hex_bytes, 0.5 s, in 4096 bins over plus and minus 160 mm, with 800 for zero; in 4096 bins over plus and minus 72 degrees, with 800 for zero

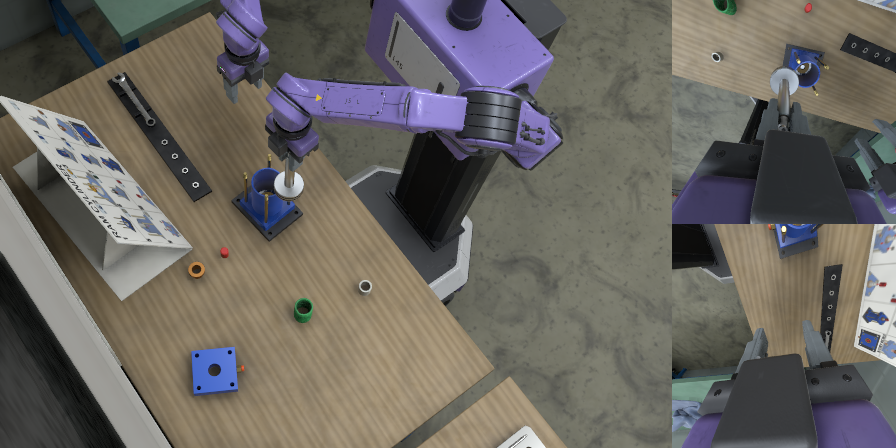R -68 1425 944, 0 100 0, -77 0 -64, 52. L 32 1371 752, 1 100 0, -69 1 73, 19. Base. Camera 1688, 8 91 41, 100 -9 0

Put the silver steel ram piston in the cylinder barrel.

80080080080080080072A82E9E09AB800800800FF6800800800
